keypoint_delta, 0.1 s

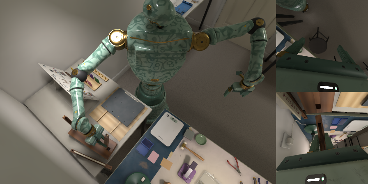R -197 988 218, 54 78 -32, 40 9 91, 19. L 640 940 521, 0 100 0, 100 0 -3, 110. Base. Camera 1156, 0 87 50, 100 0 0

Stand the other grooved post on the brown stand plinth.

R498512491508502518496496482 L500500500 B500500500
